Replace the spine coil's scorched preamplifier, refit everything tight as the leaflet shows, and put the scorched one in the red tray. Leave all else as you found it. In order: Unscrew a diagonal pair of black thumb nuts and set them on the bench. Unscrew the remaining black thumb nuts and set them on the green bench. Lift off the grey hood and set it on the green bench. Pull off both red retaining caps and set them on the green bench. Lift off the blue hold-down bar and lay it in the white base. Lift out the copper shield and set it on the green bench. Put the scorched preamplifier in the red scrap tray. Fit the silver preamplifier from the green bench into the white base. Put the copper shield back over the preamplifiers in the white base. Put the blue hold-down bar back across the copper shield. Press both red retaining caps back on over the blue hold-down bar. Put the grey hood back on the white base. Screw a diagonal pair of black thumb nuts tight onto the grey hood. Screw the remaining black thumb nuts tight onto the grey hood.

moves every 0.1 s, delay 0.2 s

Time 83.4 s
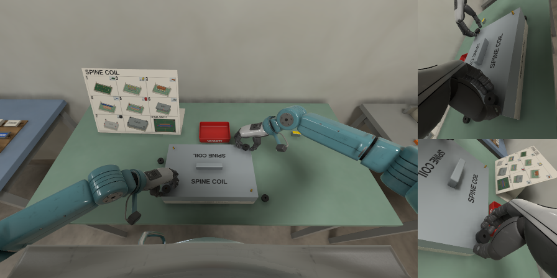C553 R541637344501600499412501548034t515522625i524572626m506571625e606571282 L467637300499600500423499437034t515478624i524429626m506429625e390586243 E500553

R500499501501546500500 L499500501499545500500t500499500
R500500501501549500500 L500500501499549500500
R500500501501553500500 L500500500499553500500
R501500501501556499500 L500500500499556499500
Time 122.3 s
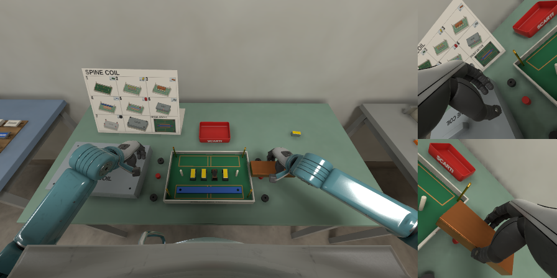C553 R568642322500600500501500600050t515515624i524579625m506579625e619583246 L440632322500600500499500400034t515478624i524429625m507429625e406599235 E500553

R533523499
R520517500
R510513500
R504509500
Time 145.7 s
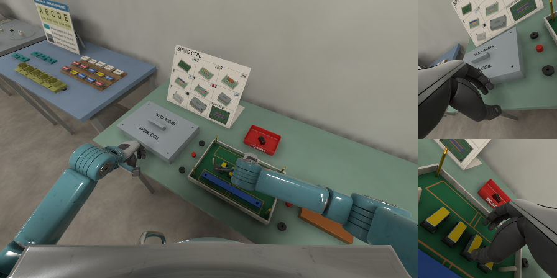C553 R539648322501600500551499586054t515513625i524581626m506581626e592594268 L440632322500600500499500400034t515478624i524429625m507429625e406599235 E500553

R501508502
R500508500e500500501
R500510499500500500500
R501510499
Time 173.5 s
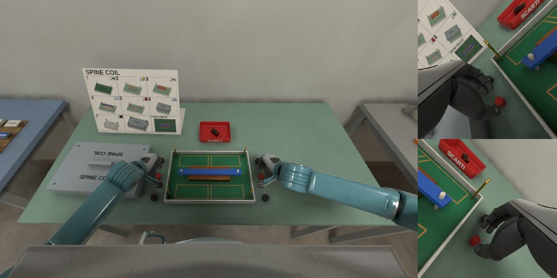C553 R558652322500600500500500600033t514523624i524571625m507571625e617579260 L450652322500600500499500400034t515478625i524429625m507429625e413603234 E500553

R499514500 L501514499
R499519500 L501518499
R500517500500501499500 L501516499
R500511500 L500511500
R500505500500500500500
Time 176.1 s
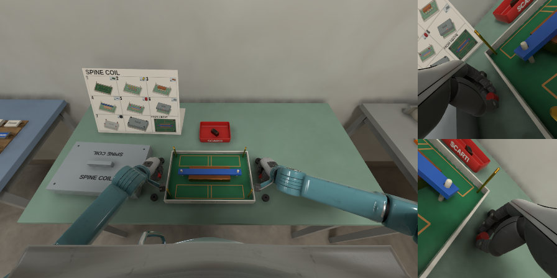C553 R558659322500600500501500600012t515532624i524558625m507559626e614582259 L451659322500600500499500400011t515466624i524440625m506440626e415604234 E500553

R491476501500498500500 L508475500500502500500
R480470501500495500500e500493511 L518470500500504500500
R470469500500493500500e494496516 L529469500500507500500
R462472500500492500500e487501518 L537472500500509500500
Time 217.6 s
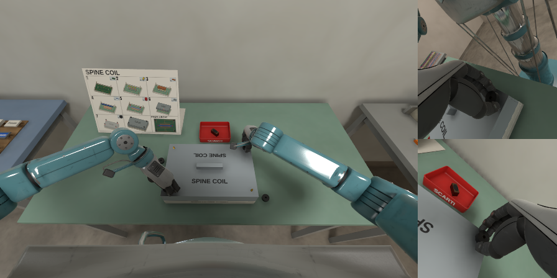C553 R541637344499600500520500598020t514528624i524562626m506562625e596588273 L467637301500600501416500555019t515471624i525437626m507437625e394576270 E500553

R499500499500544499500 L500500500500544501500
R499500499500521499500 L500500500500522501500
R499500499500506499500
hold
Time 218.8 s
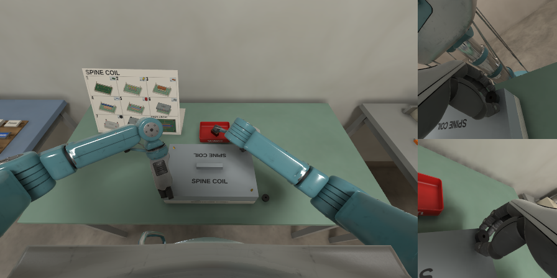C553 R541637344500600500566500575023t515526624i525565626m506564626e577593276 L467637301500600500455500590023t515473624i525435626m507435626e407577282 E500553

R500500499499443501500t500496500i500508499m500507499 L500500499500442500500t500506500i500494500
R500500500500443501500t500498500i500506499 L500500500500442500500t500503500i499496500
R501500500500443501500i500502500m500502500 L500500500501443500500m500499500
R502499501500449501500e527464514 L500499500501449499500t500499500
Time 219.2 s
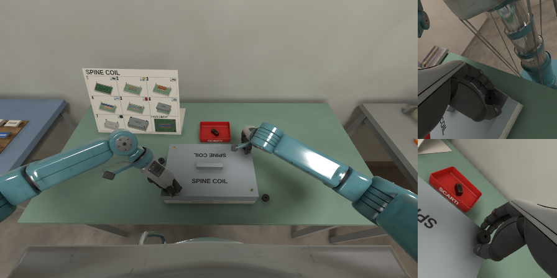C553 R541638344501600499493501600035t514522624i524571625m506571625e597587273 L467637301499600500405499531035t515479624i525429626m507429626e394577269 E500553

R502498501500456501500t501501500i500499500 L501499500501455498500e495514462
R502499502499459501500m501499501 L501500500500458499500e505524460
R501500502499459501500 L500501499500459500500i500501500
R501499502500460500500m500499500 L500500500501459501500
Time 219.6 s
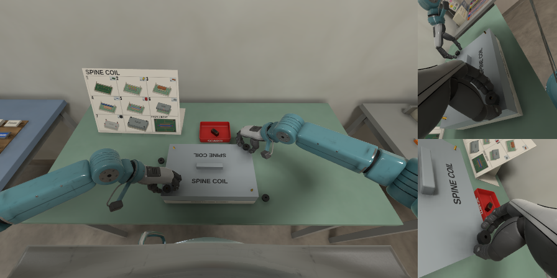C553 R541638343501600500429501570035t515522624i524572625m506572625e608574277 L467637301500600499408500461035t515478624i524428626m507428626e386579254 E500553

R500499502500457500500 L501500501501457501500
R500499501499452500500 L500499501501452500500
R499499501499448501500 L500500500501448500500
R499500500500446500500 L500500500501446501500
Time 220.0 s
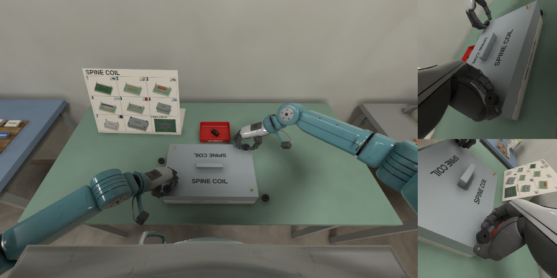C553 R541638344501600500403501526034t515522624i524571625m506571625e604570284 L467637301500600499440499420034t515478624i524429626m507428626e393590240 E500553

R499500500500450500500 L500500500500450501500
R500499500500469500500 L500499499500469501500
L500500499500488501500
hold
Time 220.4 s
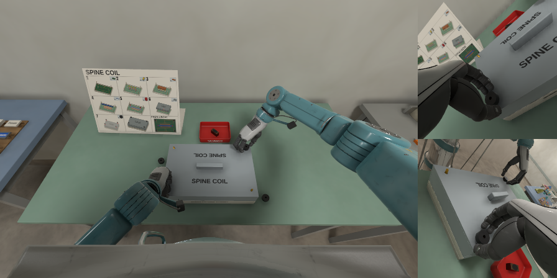C553 R541638344499600500414499448034t515523624i524571625m506571625e583568296 L467637301501600500515499401034t515478624i524429626m507428626e416604228 E500553

hold
Lt500499500i500502500m500501500
Rt500504500i500495500m500496500 L500500500500501501500t500495500i500506500m500506500
R500500500499501499500 Li500506500
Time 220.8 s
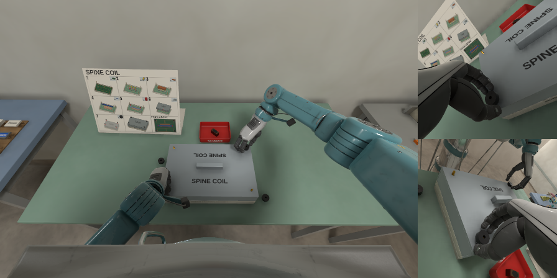C553 R541638344500600500416500445034t515523624i524571625m506571625e580567297 L467637301500600500520500402034t515478624i524429626m507428626e420606227 E500553

R500500500499502499500t500504500i500495500m500496500 L500500500500502500500t500495500i500507500m500506500
R500500500500502500500t500504500i500495500m500496500 L500500501500503500500t500496500i500507500m500506500
R500500499501503500500i500495500m500496500 L500500500500503500500t500496500i500502499m500501499
R500500499500504500500t500498500i500495500m500496500 L501500499500504500500t500497499i499503499m500502499
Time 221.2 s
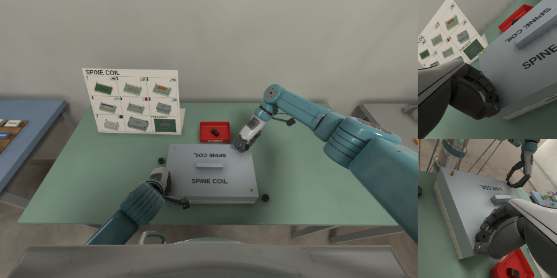C553 R541638344501600500415500447025t515526624i524566625m506567625e579567298 L467637301500600500518500402023t516473624i524436626m507434626e420606227 E500553

R500500500500507500500t500498500i499500500m500495500 L501500499500507500500t500491497i499505498m499504498
R500500500500513500500t500504499i500499499m500499499 L500500500500513500500t501486496i499509497m499508497
R501500500500530500500t501511498i499496499m500497499e537506483 L500500500500530500500t501486496i499510497m499509497
R502501501500546500500t501517496i499493498m500495497 L500500500500546500500t500486496m500508497
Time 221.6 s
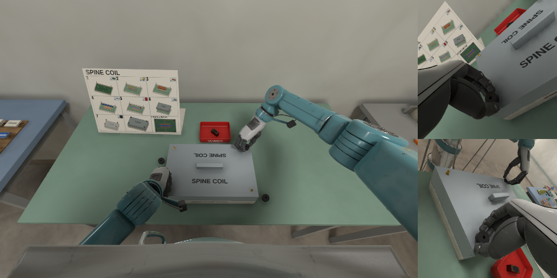C553 R541637344501600500411500454023t515525624i524563626m506563626e583568296 L467637301500600500509500400020t516471624i524437626m506435625e418605227 E500553

R501500500501551500500i499492498m500492497 L500500500499551499500i498508498
R501500500501549500500i499491497 L500500499499549499500t500485496
R501500500501547501500t502514496 L500500499499546499500
R500501499500544501500t503514496e519507479 L500500500500544499500
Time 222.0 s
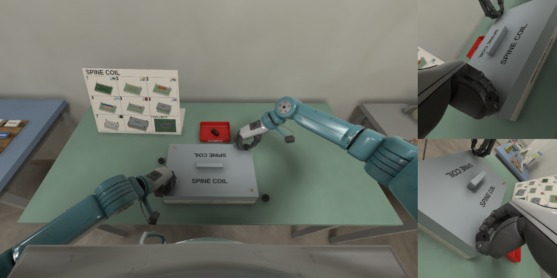C553 R541637344502600500401502514020t514529624i524562625m506564625e599570287 L467637301499600500449500414019t516471624i524439625m506436625e399595235 E500553

R500500499500543501500m499491497 L499500500500543499500
R500500499501544501500e502520481 L499500500500544500500
R500500499501545500500 L499501500499545500500
R500500499501548500500 L500501500499548500500
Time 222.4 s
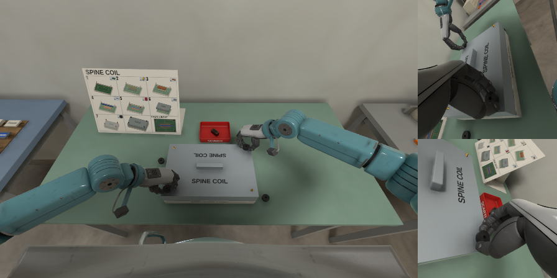C553 R541637344501600499429501570019t514529624i524562625m506564625e608573279 L467637300500600500408500461018t516471624i524438625m506436625e387582249 E500553

R500500500501553500500 L500501501499552500500
R500500500501557500500 L500500501500556500500
R500500500500558500500e454526503 L500500501500558500500
R500500500500559499500 L500501501499559500500
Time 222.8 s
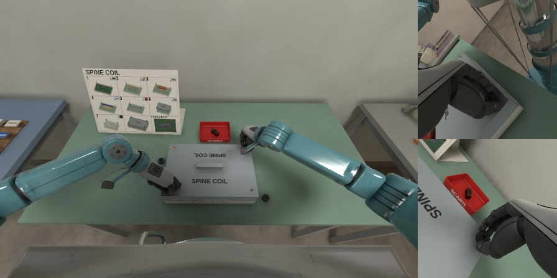C553 R541638344500600500492500600019t514529624i525562625m506564625e602584273 L467637301499600500405499530018t516471624i524438626m506436625e391578264 E500553

R500500499500559499500 L500500501499559500500
R499500499500550499500e449506512 L501500501499550500500t498485496
R499500499500528499500 L501500501500528501500
L501500500
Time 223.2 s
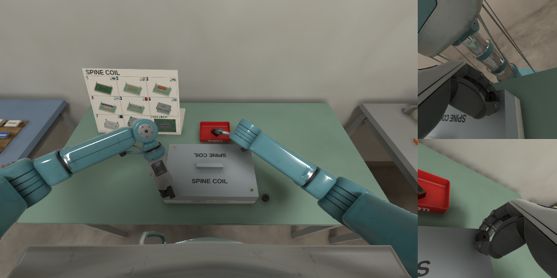C553 R541638344499600500568501573019t515529624i525562625m506563625e581593275 L467637301501600500458500591018t516471624i524438626m506436625e405578279 E500553

Rt504513497i498492498m500493497
Rt503510497i498493498m500494497 L501500500500501500500
Rt503512497i498492498
Rt502514496i498491497m500493497
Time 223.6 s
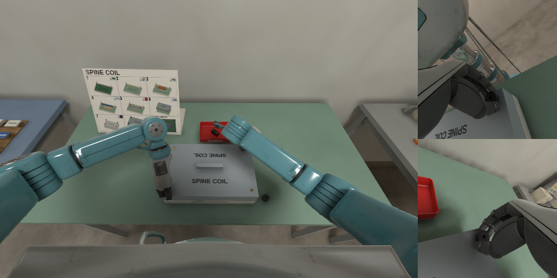C553 R541638344500600500579500562019t515529624i524562625m506563625e574593277 L467637301500600500472500596019t516471624i524438626m506436625e410578283 E500553

Rt502512497i498492498 Lt498487496i499507498m500506498
R499500499500499500500t501505499i499497499m500497499 L501500500500498500500t499495499i500503499m500502499
R499500499500497500500t500499500i500501500m500501500 L501500500500496500500t500501500i500499500m500499500
R499500499500492500500t500499500m500501500 L501500500500492500500t500501500m500499500
R500500500499487500500t500498500i500501500m500501500 L501501500500487500500t500502500i499498500m500499500
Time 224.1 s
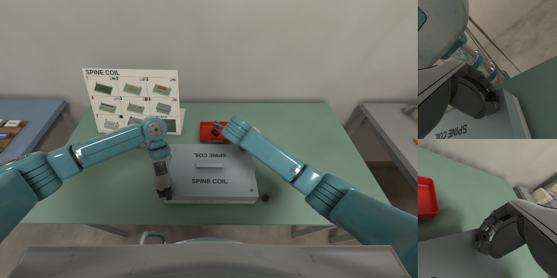C553 R541638344500600500578500563020t516529624i524563626m506564625e574593277 L467637301500600500471500596020t516472624i524438626m506436625e410578283 E500553

R500500500500472500500t500497500i500501500m500501500 L501501500500472500500t500502500i499498500m500498500
R500500500500455500500t500495500i500504500m500505500 L500500500500456500500t500504500i500495500m500496500
R501500500500445500500i500506499m500506499e553484491 L499500500500446501500t500505500i500492499m500495500
R501500500500443500500t500497500 L500500499500443500500t499504500i500494500
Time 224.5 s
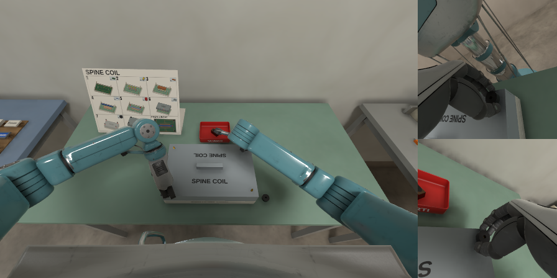C553 R541638344500600500555500583025t516526624i524566626m506566626e580593276 L467638301500600500444500583025t516474624i524435626m506433625e406579279 E500553

R501499500500442501500i500503500m501502500 L500501500501442500500t499501500i500497500
R500500499499442501500 L500500500501442500500
R501499501499448501500e528465513 L500499500501448499500
R501499501500455501500 L501499500501455499500e491510464
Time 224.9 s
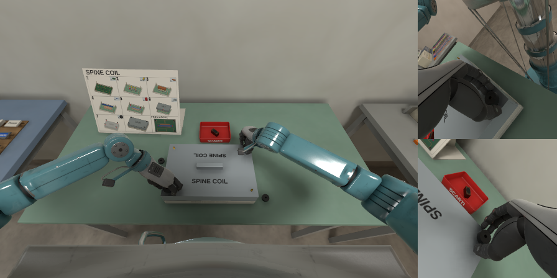C553 R541638344501600500476501597034t515523624i524571625m506572625e601585273 L467638301499600500401499515034t515478624i524428626m506429625e392579264 E500553

R502499502500459501500 L500500500500458499500
R502499502500460501500 L500501499500459500500
R502499502500460501500 L500500500501460501500e515524467
R501499502499459500500 L501500500501459501500
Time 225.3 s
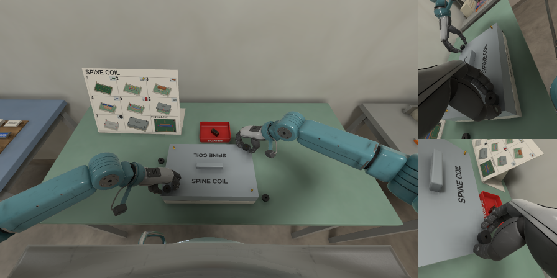C553 R541638343501600500422501562034t515522624i524571625m507572625e608573279 L467637301500600499413500451034t515478624i524428626m506429625e388582250 E500553

R500499502499455500500 L500500501501455500500
R499499501500450500500 L500500501501450500500
R499500500500446501500 L500500500500447501500
R499500500500447500500 L500500500500446501500
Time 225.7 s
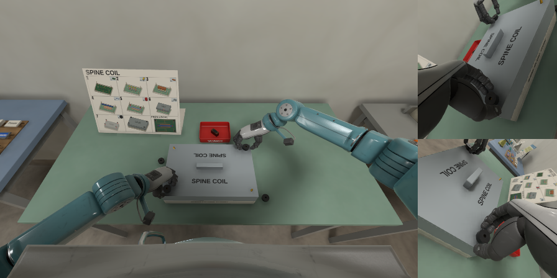C553 R541638344501600500400501504034t515522624i524571625m507572625e601570286 L467638301501600500458500409034t515478624i524428626m506429625e397593236 E500553

R499499500500463500500 L500500499500462501500
R500499500500484499500 L500500499500484502500
L500501499500497502500
hold
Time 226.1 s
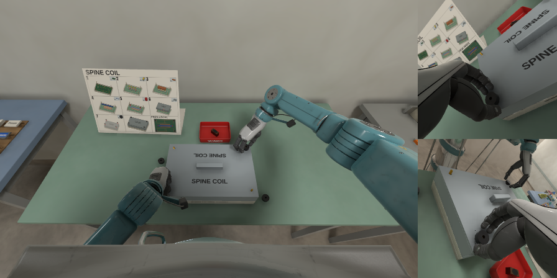C553 R541638344499600500416499446034t515522624i524571625m507572625e581568297 L467638301501600500519500402034t515478624i524428626m506429625e420606225 E500553

R500500500 L501500500500500500500
Rt500504500i500495500m500496500 Lt500495500i500505500m500505500
Rm500495500 L501500500500501500500t500494500i500506500
Rt500504500i500494500m500495500 Li500506500m500505500
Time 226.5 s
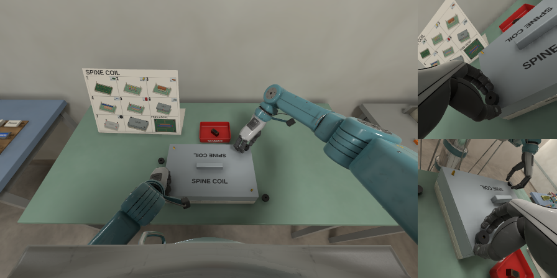C553 R541638344500600500416500445034t515522624i524571625m507572625e580567297 L467638301500600500520500402033t515477624i524428626m506429625e422606225 E500553

R500500500499502500500t500503500i500494500m500495500 L500500500500502500500t500495500i500506500m500505500
R500500500499503500500t499503500i500494500m500495500 L500500500500503500500t500498500i500506500m500505500
R500500500500503500500t500503500i499494500m500495500 L500500500500503500500t500501500i500506500m500500499
R500500500501504500500t500501500i499498500m500499500 L500500500500504500500t500497499i500502499m500502499
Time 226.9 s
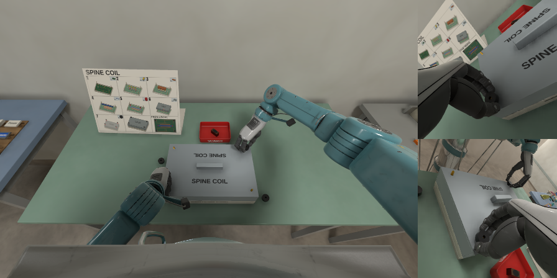C553 R541638344500600499415500447023t516527624i524564626m507565625e580567297 L467638301500600500517500402021t515472625i524436626m506435626e421606225 E500553

R500500500500508500500t501507498i499496498m500497498 L500500499500508500500t500490497i499504498m500505498e487497505
R501500500500518500500t501513496i499493497m499495497 L500500499500518500500t501486497i499505498m500507498
R501501501500536500500t502516496i499492497m499493497e542506480 L500501500499536500500t500488497i499506498
R501500500501549500500i498491497 L500500500499549500500t500488497
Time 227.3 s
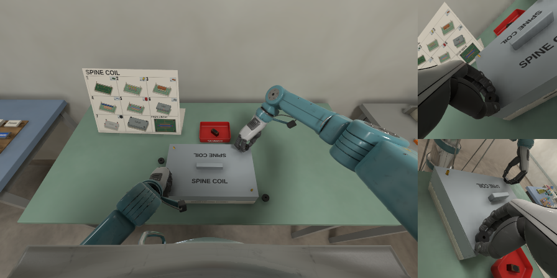C553 R541637344501600500411500455021t515527624i524563626m507564625e583568296 L467637301500600500508500400020t516471624i524437626m506436625e418605226 E500553

R501500500501551500500m500493498 L500500500500550499500t500486496i499507498m500507498
R501500500500548500500 L500501500500548499500t501485496m500508497
R500500500500545501500 L500501500499545499500t501484495
R500501499501542501500e516510479 L500500500499542499500
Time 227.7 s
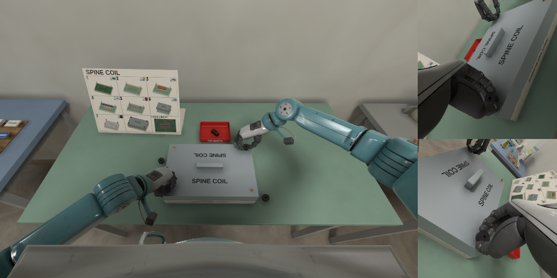C553 R541638344502600500402502519019t515529624i524563625m506563625e601570287 L468638301499600500445500416018t516471624i524439625m507436625e398594236 E500553

R500500499501541501500 L500500500499541499500
R500500499500543500500 L500500500500543499500
R500501500500545500500 L500500501500545500500
R500500500501549500500 L500501501500549500500
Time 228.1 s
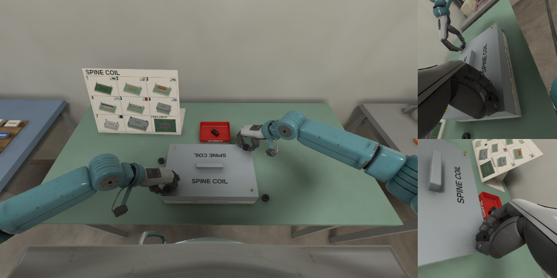C553 R541637344501600499431501572019t514529624i524563625m506564625e608573278 L467637300499600500407499464018t516471624i524439625m507437625e388582249 E500553

R500500500501554500500 L500501501499554500500
R500500500501558500500 L501500501499557500500
R500500500501559499500 L501500501499558500500
R500500500500559499500 L501500500500558500500
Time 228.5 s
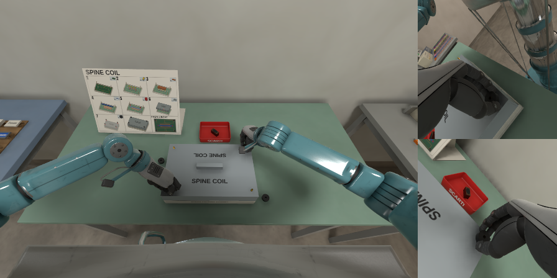C553 R541638344500600499496501600019t514529624i524563625m506564625e601584274 L467638301499600500406499535018t517471624i524438625m507437625e392579264 E500553

R500500500500558499500 L501500500500559500500t498484496i498507498
R500500499500545499500e454505511 L501500501499546500500
R500500498500524499500 L502500501499524500500
L502500500
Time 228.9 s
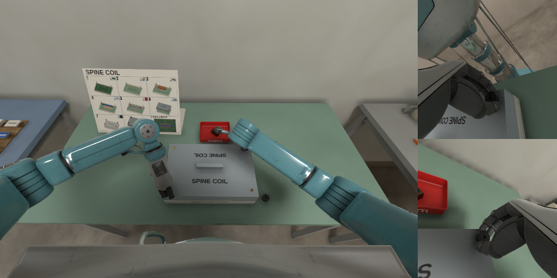C553 R541638344499600500571501571019t514529624i524563625m506563625e580593276 L467638301500600500461500592018t517471624i524438625m507437625e406579279 E500553

hold
R499500499
Rt502511497i499493498m500495498 Lt499488496i499506498m499505498
R499500499500498499500t501504499i500498499m500498499 L502500500500498501500t500496499i500502499m500502499
R500500499500495499500t500499500i500501500m500501500 L502500500500496501500t500501500i500499500m500499500
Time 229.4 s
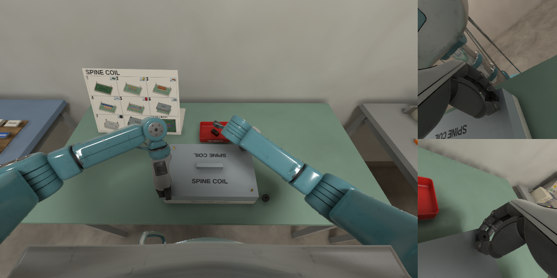C553 R541638344500600500579500561019t515529624i524563625m506563625e574593277 L467637301500600500473500596019t516471625i524438626m507436625e410578283 E500553

R500500499500491500500t500498500i499501500m500501500 L502501500500491500500t500501500i500499500
R500500500499485500500t499498500i499501500m500502500 L502501500501485500500t500502500i500498500m500498500
R500500500499469500500t500497500i500502500m500502500 L501501500501469500500t500502500i500498500m500497500
R500500500500452500500t500494500i500506500m500506500e548490491 L500500499500453500500t499505500i499493500m500494500
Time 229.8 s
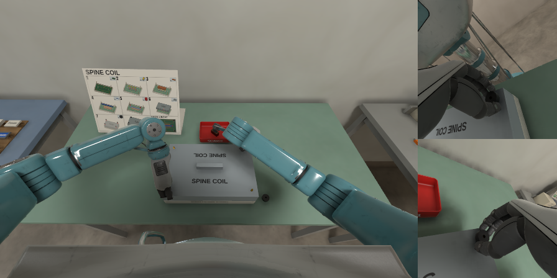C553 R541638344500600500573500569023t515527624i524565626m506565626e576593277 L467638301500600500464500593022t517473625i524436626m507435625e409579282 E500553

R500500499500444501500t500496500m500506500 L500500499500444500500t499505500i499492500
R500500499499442501500m500504500 L500500500500442500500t499503500i500494500
R500500500499442501500e544471500 L500500500500442500500i500498500
R501499501500443501500 L500500500501444500500
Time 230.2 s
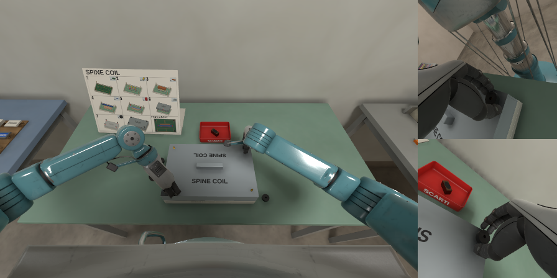C553 R541638344501600500524500597032t515523624i524570626m506570626e592590274 L467638301499600500419499559032t516477625i523430626m507430625e398580271 E500553

R501499501500449501500e526466512 L500500500501449499500i500501500
R501499501500455501500 L501500500501455499500
R502499501499459501500 L501500500501459499500
R502499502499460501500 L501500500501460500500
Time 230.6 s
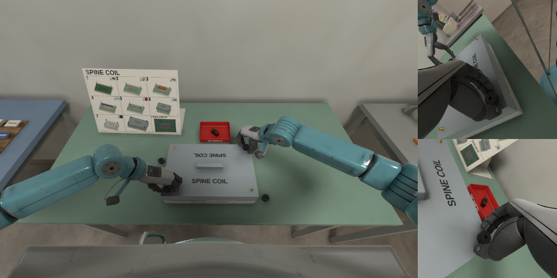C553 R541638343501600500440501580034t515523624i524571626m506572626e607577276 L467638301499600500403499475034t516478625i524428626m507429625e388579256 E500553

R501499502500460501500 L500500499500460500500
R500500501500459501500 L500500500500458500500
R500500501500454500500 L500500501501454500500
R499499501500449500500 L500500501501449501500
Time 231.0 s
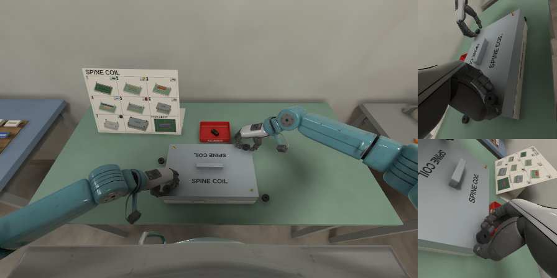C553 R541638344501600500406501534034t515523624i524571626m506572626e606570283 L467637300500600499433500426034t516478625i524429626m507429625e389586244 E500553

R499499501499446500500 L500500500500446501500
R499500500499449500500 L500500500500448501500
R499499499500467500500 L500500499500467501500
R500499499500487499500 L500500499500487501500
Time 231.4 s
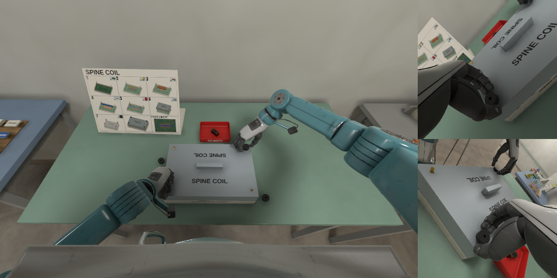C553 R541638344500600500407500463034t515523624i524571626m506572626e590569293 L467637301501600500499500400034t516478625i524429626m507429625e407601231 E500553

hold
hold
hold
R500500501t500505501i500494500m500494500 Lt500494500i500506500m500505500
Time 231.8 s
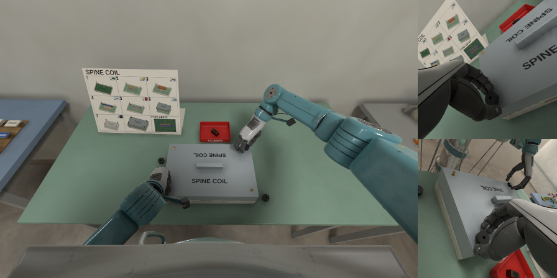C553 R541637344500600500416500445034t515523624i524571626m506572626e580567298 L467637301500600500520500402034t516478625i524429626m507429625e419605228 E500553

R500500501500501500500 L500501500500501501500
R500500501500502500500t500505500i500493500m501494500 L500501500500502501500t499494500i500506500m500505500
R501500500500502500500t500506500i500493500m501494500 L500500500500503500500t499495500i500506500m500505500
R500500500500503500500t500501500i500493500m500494500 L500499500500503500500t499500500i500506500m500505500
R500501500500504500500t500501499i499497499m500498499 L500500500500504500500t500498499i500502499m500501499
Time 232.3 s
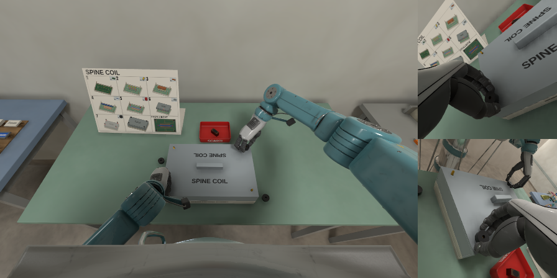C553 R541637344500600500416500446024t515526625i524565626m506566626e580567298 L467638301499600500518500402024t516473625i524434626m507434625e419605228 E500553

R501501500500507500500t501508498i499495498m500497498 L500500500499507500500t500492497i499503498m499503498
R501501500500513500500t501515496i498494497m500496497 L500500500499513500500t501485496i499506498m499505498
R501501500500530500500t502518495i498491497m499493497e537504483 L500500500500530500500t501483495i499508497m499507497
R501500500501546500500 L500500500500546499500
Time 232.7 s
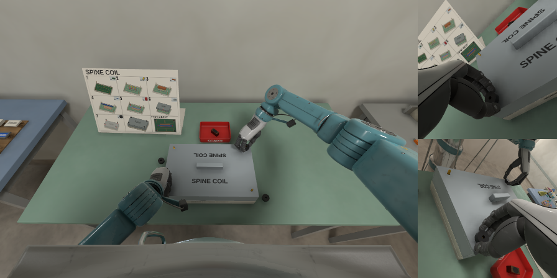C553 R541637344500600500412500452021t515527625i524563626m507563626e582568296 L467638301499600500512500401022t516473624i524436626m507435625e416604229 E500553

R501500500501551500500 L500500500500551499500i499508498
R501500500500549500500i499490497 L500500500500549499500
R501501500500546501500 L500500500499546499500
R500501499501543501500e519507480 L500500500499543500500
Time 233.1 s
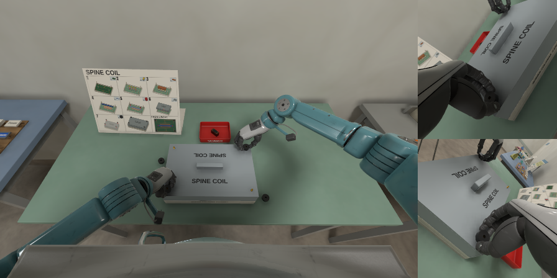C553 R541638344502600500400502505019t514529624i524563626m506563625e599570288 L467638301499600500457500410019t516471624i524437625m506436625e398594236 E500553

R500500499501542501500e510515480 L500500501499542499500
R500500499500543500500 L500500501499543499500
R499501500500544500500t505516495m500492497 L500500501500544499500
R499500500501547500500 L500500501500547499500
